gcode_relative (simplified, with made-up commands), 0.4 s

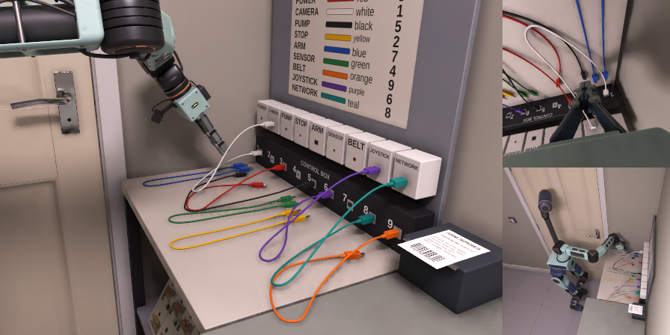R 656 245 88, 58 1 -82, -2 100 0, 0. Base. Camera 249 -744 405, 42 84 -33, 90 -44 1

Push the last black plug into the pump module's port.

G91 G1 X27.5 Y-4.0 Z-40.1 A-0.3 B0.2 C-0.2 S18.0
